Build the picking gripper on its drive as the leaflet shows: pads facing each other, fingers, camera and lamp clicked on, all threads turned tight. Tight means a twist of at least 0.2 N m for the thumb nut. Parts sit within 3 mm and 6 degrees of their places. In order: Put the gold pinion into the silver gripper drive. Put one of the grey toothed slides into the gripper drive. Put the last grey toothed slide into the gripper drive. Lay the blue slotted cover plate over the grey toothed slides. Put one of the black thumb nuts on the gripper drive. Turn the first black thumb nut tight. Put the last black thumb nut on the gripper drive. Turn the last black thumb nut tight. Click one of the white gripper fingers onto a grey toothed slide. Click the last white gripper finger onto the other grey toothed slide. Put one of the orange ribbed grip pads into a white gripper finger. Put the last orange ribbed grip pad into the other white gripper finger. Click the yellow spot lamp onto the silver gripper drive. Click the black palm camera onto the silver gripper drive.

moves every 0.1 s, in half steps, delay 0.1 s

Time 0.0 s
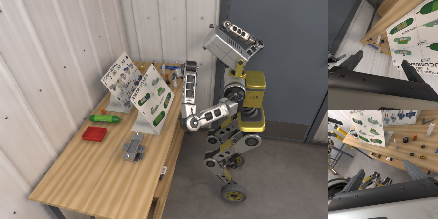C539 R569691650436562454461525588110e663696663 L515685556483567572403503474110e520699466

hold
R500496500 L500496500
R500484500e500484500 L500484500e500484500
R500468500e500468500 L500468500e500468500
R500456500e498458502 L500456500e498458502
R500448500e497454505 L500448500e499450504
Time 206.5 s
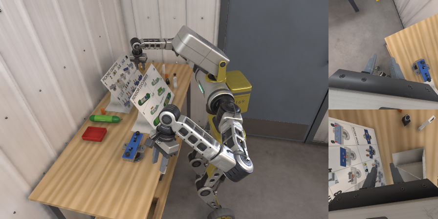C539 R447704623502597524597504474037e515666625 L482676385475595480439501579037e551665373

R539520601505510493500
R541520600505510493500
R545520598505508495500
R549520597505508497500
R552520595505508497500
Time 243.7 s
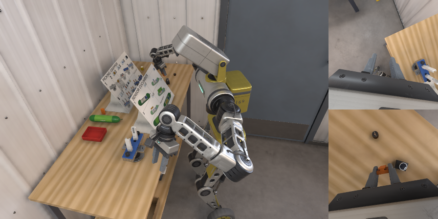C539 R481742663527595515562495421027e532672630 L482675385475595479439501579037e550665373

R429452452487464504500
R429456452489464504500
R429458450491464507500
R431460449492464509500
R434462447492466509500
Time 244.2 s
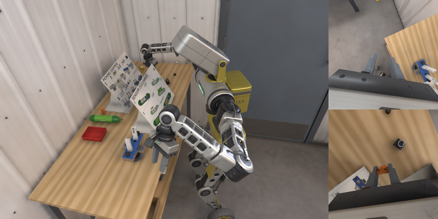C539 R463730650518598513583492445027e525673628 L482676385475595479439501579037e550665373

R436464445494466509500
R436466443496464512500
R440468442498464514500
R445470441498466514500
R447472437498466514500
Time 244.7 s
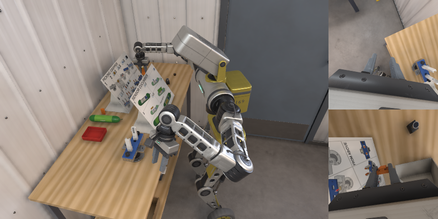C539 R446721635503599513597500476027e517674626 L482676385475595479439501579037e550665373

R452474434500464514500
R458476431502464512500e483494493
R463478429502466512500e485492494
R465480426502466512500
R470482424502464511500
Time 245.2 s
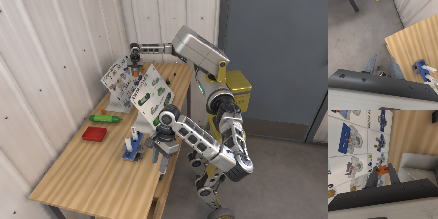C539 R433713614485598512598514513027e511673623 L482676385475595479439501579037e550665373

R474484423504464511500
R476486421504464511500
R480488422504464511500
R482490422505466509500
R485490419507464507500
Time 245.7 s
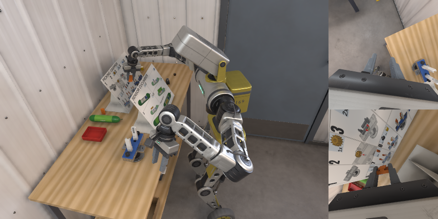C539 R427709594472596509587521544027e506673620 L482675385475595480439501579037e550665373

R487490419507464507500
R489492419505464505500
R489492419506464503500
R489492419506464501500
R490492421506462501500e463490468
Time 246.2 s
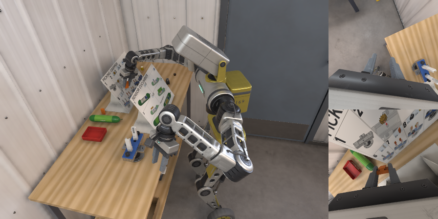C539 R424707571466594504566521572027e498674614 L482675385475595479439501579037e550665373

R492492422506462501500
R492494422506464499500
R494494422507464497500
R496494424505462497500
R498492425505464495500
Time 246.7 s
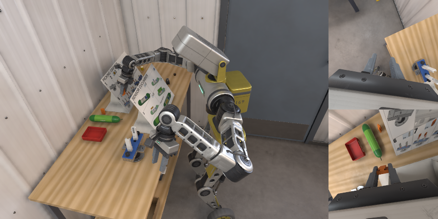C539 R422705549467594498536515592027e487672604 L482676385475595479439501579037e550665373

R500492425503464494500
R502494425503464494500
R503494428503464494500
R505494428503462494500
R507494428501462496500
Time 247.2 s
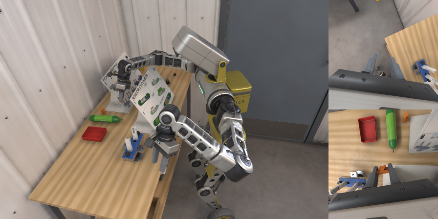C539 R422703529474596491503510599027e479671591 L482675385475595479439501579037e550665373

R509494429499464496500
R509492429499464496500
R511492429501462496500
R515494432501462496500
R515494432498464498500
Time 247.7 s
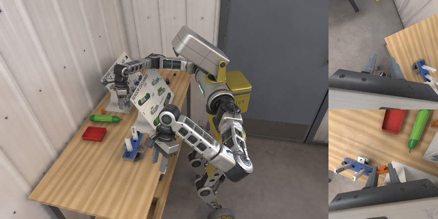C539 R425701507485597483464511593027e472669574 L482676385475595479439501579037e550665373

R515494432496464499500
R517494432496462501500
R519494434497462504500
R519494434497464504500
R519494432497464504500
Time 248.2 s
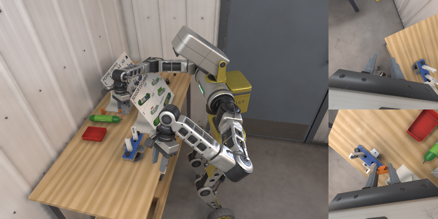C539 R430700488491597476434512574027e471668561 L482675385475595479439501579037e550665373

R519496432497464506500
R519498434496464510500
R519500434496464510500
R521502434496464512500
R520504436496464512500
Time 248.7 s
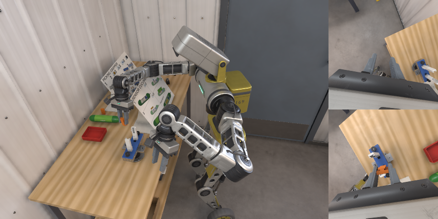C539 R435699471493595471413508549027e471667550 L482675385475595479439501579037e550665373

R517514444496466512500
R516524452498470512500
R508528473499482508500
R503526492
R500518500498500502500
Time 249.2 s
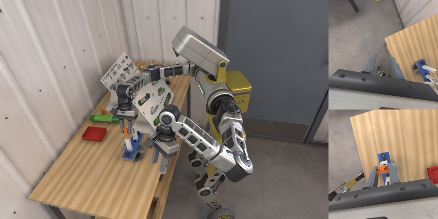C539 R439705459492594467403500525027e472669541 L482676385475595480439501579037e550665373

R500508500
R500502500500500500500
hold
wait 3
R502504498
R502510498
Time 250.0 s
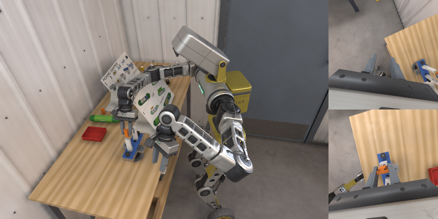C539 R438706459491594467403500526027e472671542 L482676385475595480439501579037e550665373

R500512500
R500508500
R500508500
R500508500
R500506502
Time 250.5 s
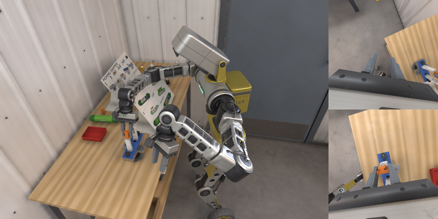C539 R439709459491594467403500525027e472672542 L482675385475595480439501579037e550665373

R500506502
R500506500
R500508500
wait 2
R498504500
R498500500
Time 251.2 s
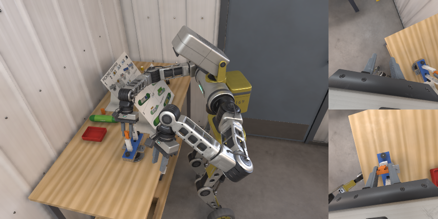C539 R439709459491594466403500526027e472673543 L482675385475595480439501579037e550665373

R498500502
R498500502
R498500500
R501500496
R503500496
